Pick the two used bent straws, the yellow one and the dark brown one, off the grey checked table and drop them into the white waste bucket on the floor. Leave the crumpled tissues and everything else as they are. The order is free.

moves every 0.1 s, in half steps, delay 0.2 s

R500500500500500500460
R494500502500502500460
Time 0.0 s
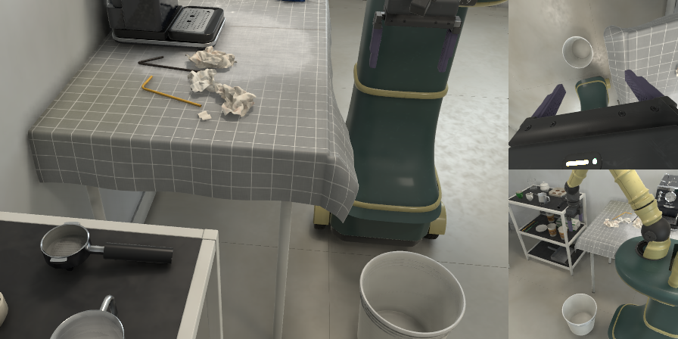C539 R567602455500600501400500510110e590486505

R484502506500504500460
R468504512499510501460
R451506517498518504472
R434508522497524505500
R423510525497530505500
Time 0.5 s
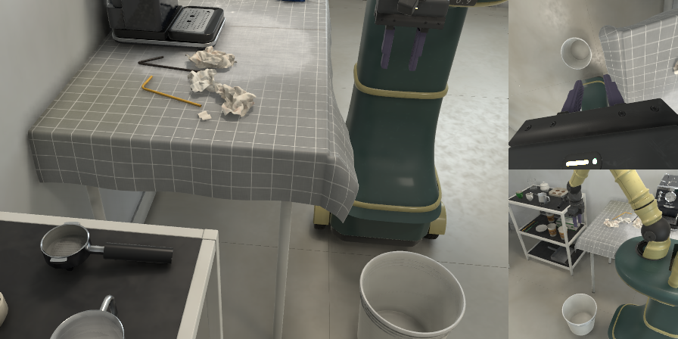C539 R562603457499600500401499515031e589486506

R419510529497534505500
R422510527495536507500
R426510525495536507500
R428508524497534508500
R431508524497536508500
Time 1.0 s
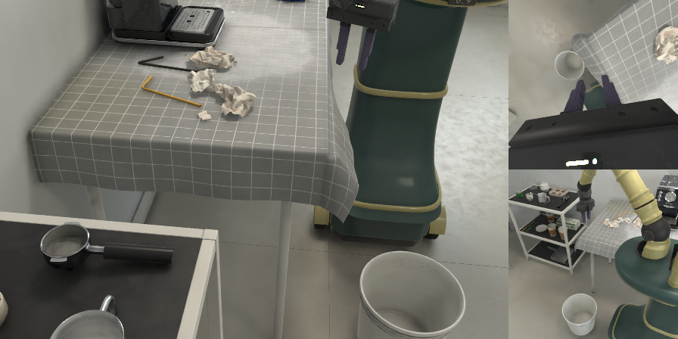C539 R542606464493600498410495544031e581488506

R435508523495536507500
R435508523495536507500
R435506523497536505500
R436506522498534507500
R439508522497534508500
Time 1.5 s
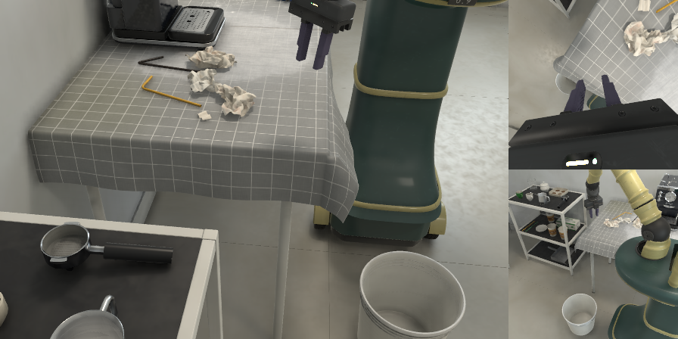C539 R523608470486599498431492572031e576492505

R439508522495536507500
R439508522495536507500
R438510523497534508500
R439510522497536508500
R438510523495536507500
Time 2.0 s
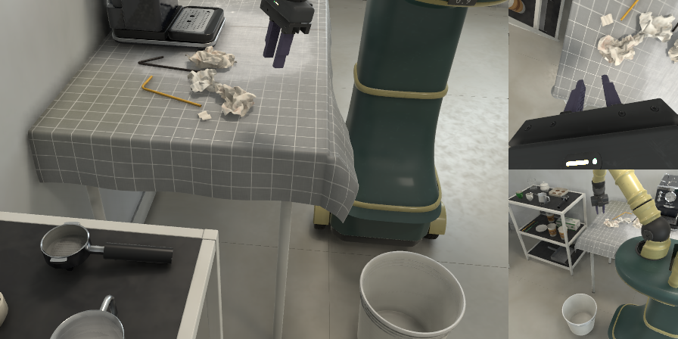C539 R506610476479598501459491591031e570497503

R438512523497536505500
R438514523497534505500
R436514522497534508500
R435516526497536508500
R433518527495536507500
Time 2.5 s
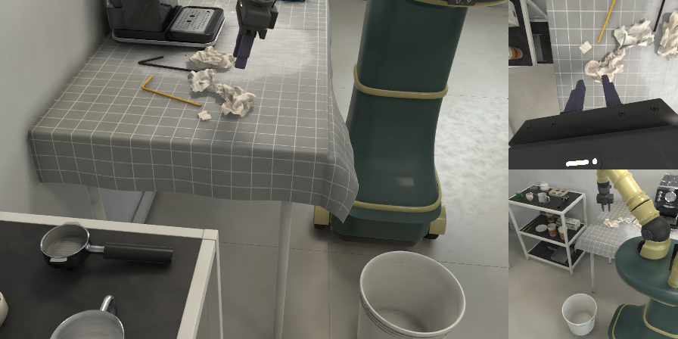C539 R489614482475597505491492599031e563506500

R432522526495536507500
R430526527495536507500
R427530530497534508500
R422534532497534508500
R424540532495530507500
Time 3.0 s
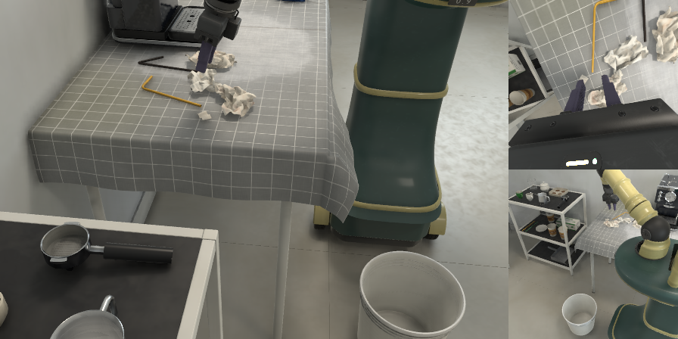C539 R471620489471595511526496597031e554519498

R427542533497524505500
R435542529498516504500
R448538522
R465526518
R478516511
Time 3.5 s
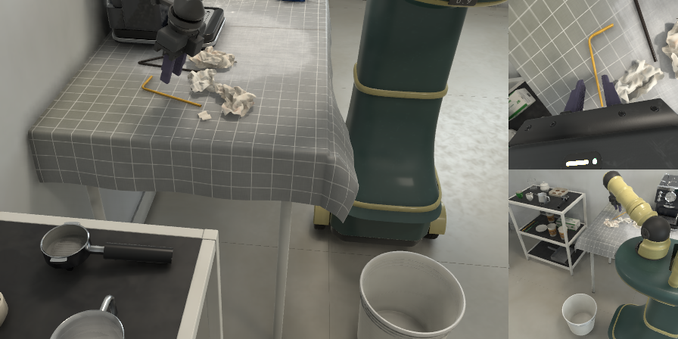C539 R452631497470594516546500589031e540539502

R490510501500500500500
R499504496500500500500
R500500497
R500498497
hold
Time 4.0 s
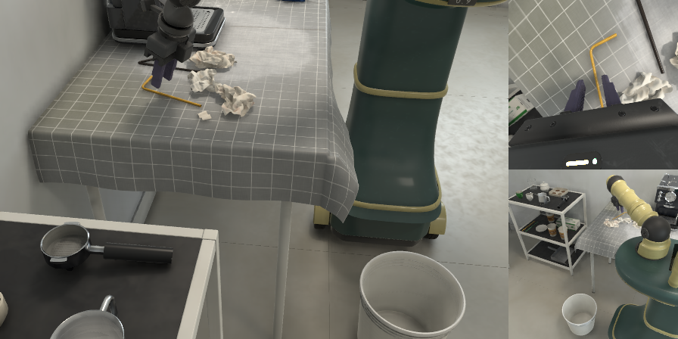C539 R448635499470594516547500588031e535546506

hold
R503502500
R507504499
R509504498
R507504499
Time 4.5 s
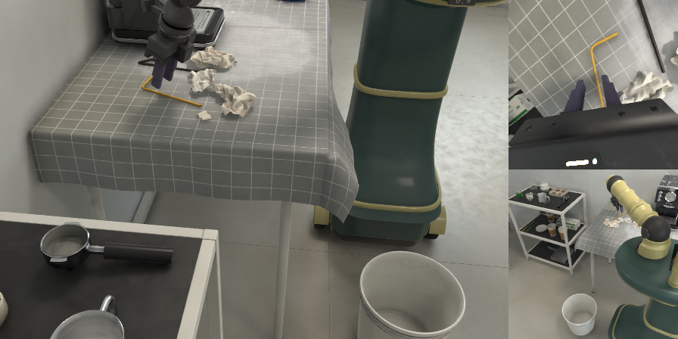C539 R448635499470594516547500588031e536546506

R506506500
R507508502
R507510502
R504510499
R503510497500498500500
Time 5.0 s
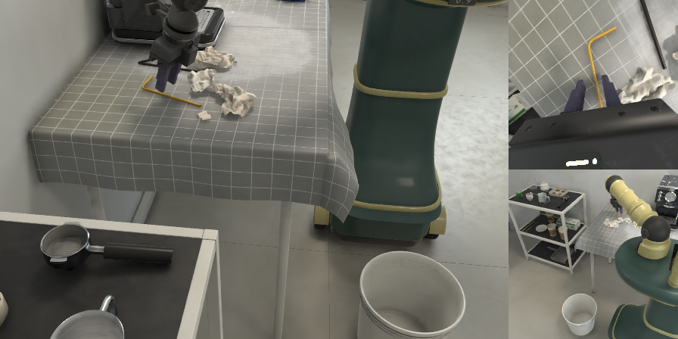C539 R450637499470594516547500588031e537546504

R501508499
R501508501
R499510501
R499510501
R500510500
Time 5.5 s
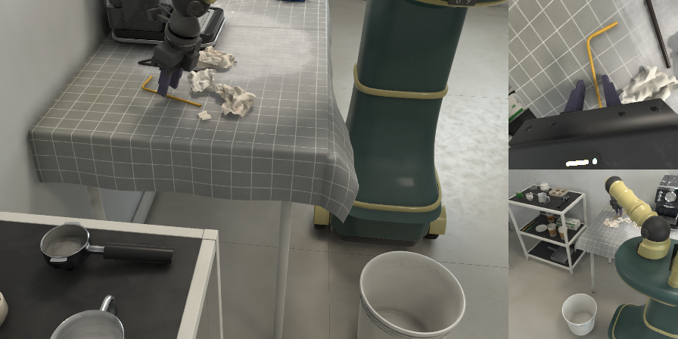C539 R451640498470594516546500589031e537547504

R500510500
R500510500
R500510500
R500510500
R500510500
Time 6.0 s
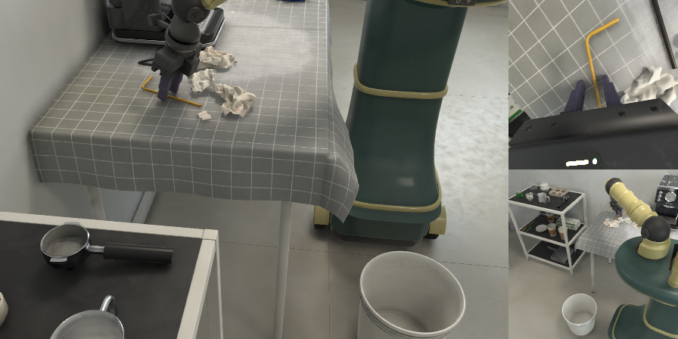C539 R451643498470594516546500589031e536549504

R499512501
R500500500
hold
hold
hold
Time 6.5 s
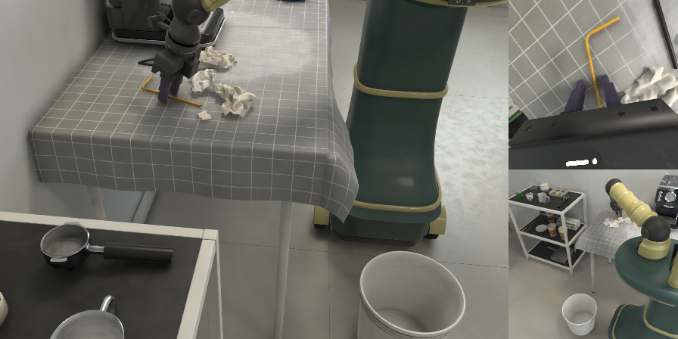C539 R451643498470594516546500589032e536550504

hold
hold
R499500501500500500468
hold
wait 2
R501496501
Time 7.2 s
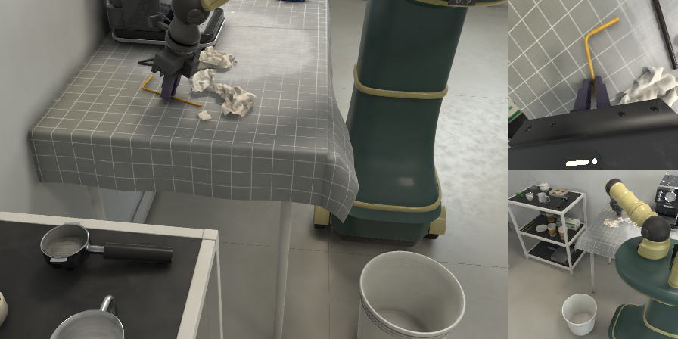C539 R451643499470594516546500589005e536550505

R501484501
R503470500
R506454500
R513446502
R524448503
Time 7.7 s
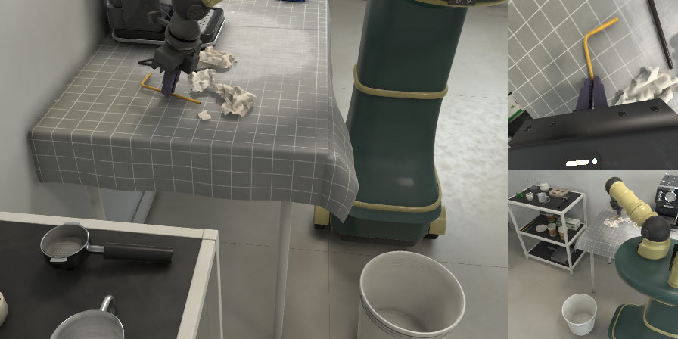C539 R451640499470594516546500589004e537547504

R525460504
R514480504
hold
hold
hold
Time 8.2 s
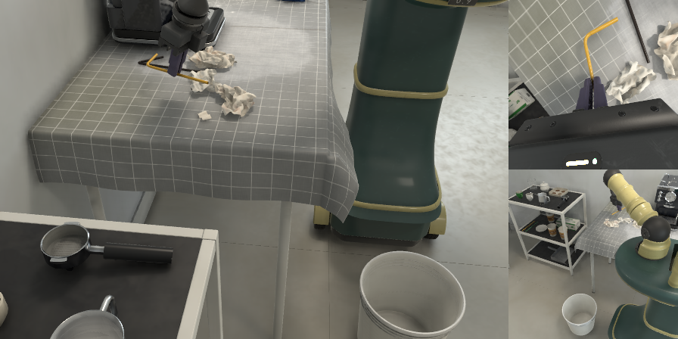C539 R455629499470594516546500589004e541535502

R511496498
R527494495
R547492490
R564490488
R585486484499498499500
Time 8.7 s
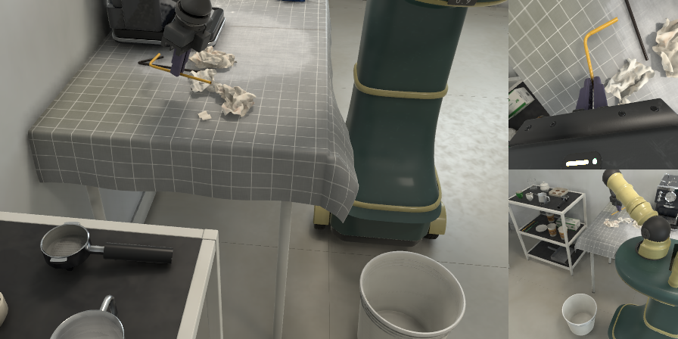C539 R457629499470594516546500589004e543533501

R600484480499494499500
R609484481497490497500
R609486481497488497500
R610486480499488496500
R610486480499488496500
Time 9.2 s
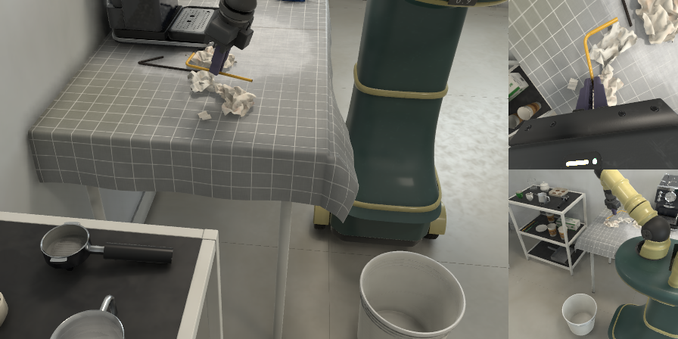C539 R481625494469594513542501591004e558517496

R610488477496488496500
R609490478496486496500
R609492478496484496500
R609492478496484496500
R610492477496484496500
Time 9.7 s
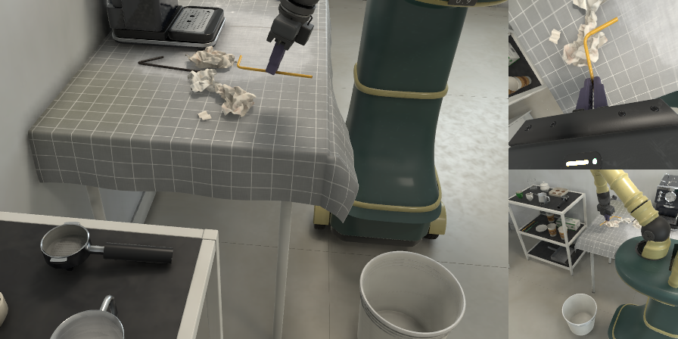C539 R511621488471596506530503595004e575502496

R612494478496484496500
R610496477496484496500
R610500477498484494500
R610506477498482494500
R609512475496482496500
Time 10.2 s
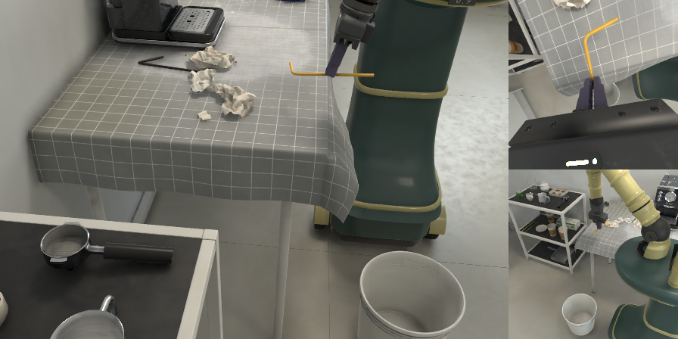C539 R541620482474597498515506599004e589492498

R606522475495482497500
R602534476496482496500
R596548476495482494500
R588562475495484494500
R575576479496484496500
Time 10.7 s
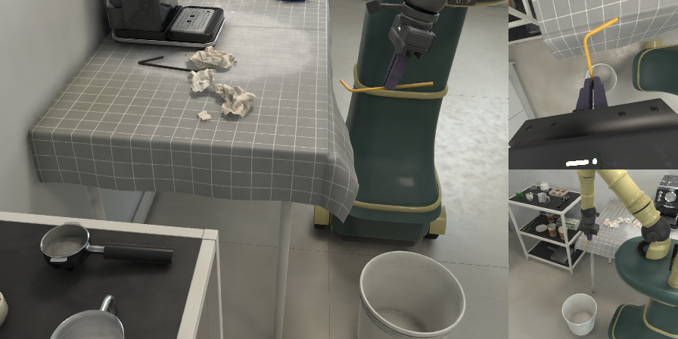C539 R570625476479597491499509600004e600492497

R565586477496482496500
R554594479495482494500
R545598481493482495500
R536604484495484497500
R532606482496484496500
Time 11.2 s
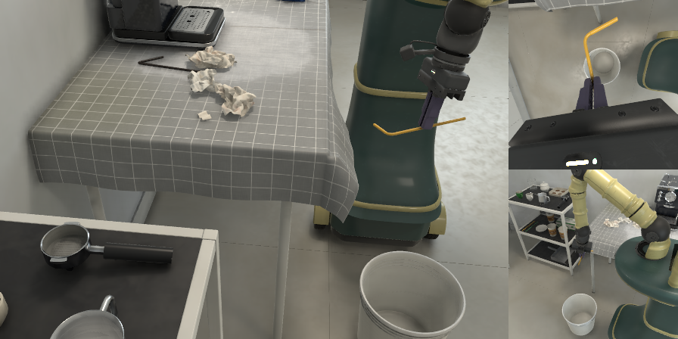C539 R590646470485598484484513598004e597509484

R526606485496484496500
R523606487496484496500
R522606489496486496500
R521606487495486497500
R516608485496488498500
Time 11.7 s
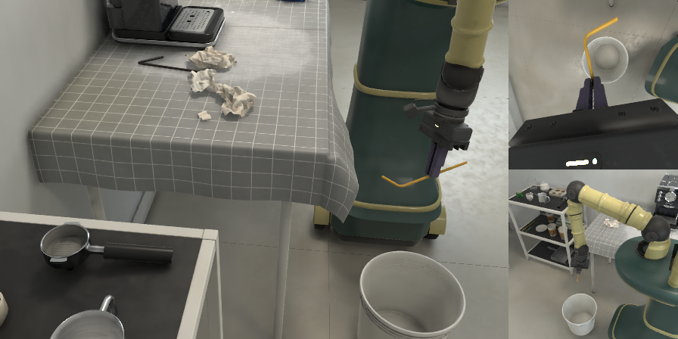C539 R599675466492597479470518594004e592539473

R515608487497488497500
R516608488497488497500
R515606490496490498500
R513600488
R512592489499498499500
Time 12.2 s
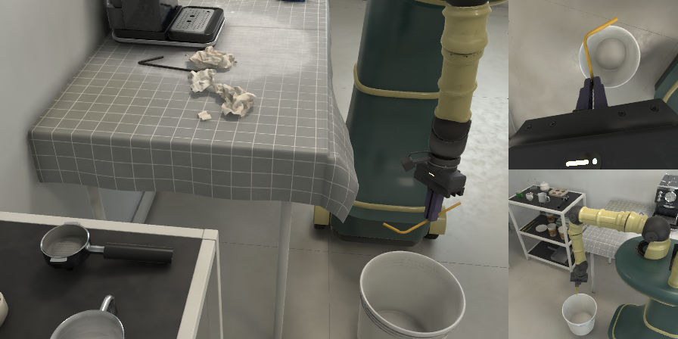C539 R604705462497597475460522589004e592570472

R510576491
R509560495
R504542496
R503526497
R501512499
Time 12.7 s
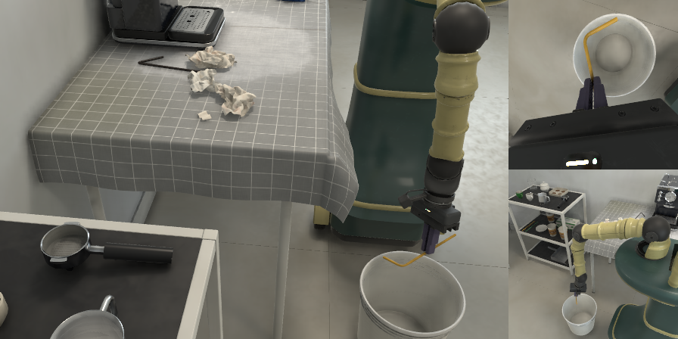C539 R607728460498597474458523588004e596592477

hold
hold
hold
R500502500
R500514500e503514500
R500530500e503530500
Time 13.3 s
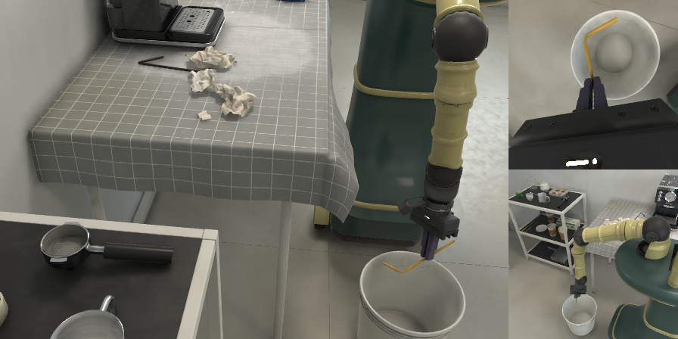C539 R607732460498597474458523588004e597596478

R500544500e501544501
R500550500e501550504
R500544500e501546501
R500538500e499538499
R500542500e500542500
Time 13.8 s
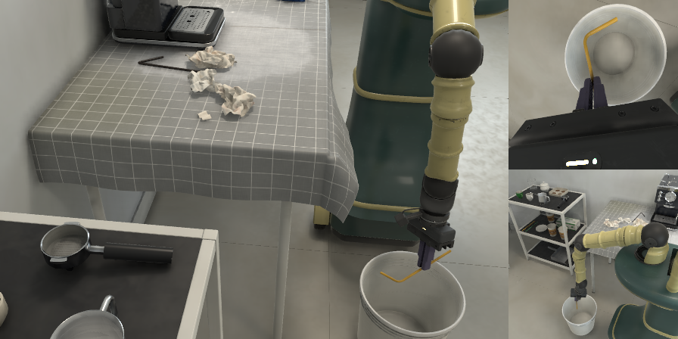C539 R607742460498597474458523588004e598605479

R500540500e500540500
R500538500e500538500
R500536500e499536499
R500532500e497534497
R500520500e498520494
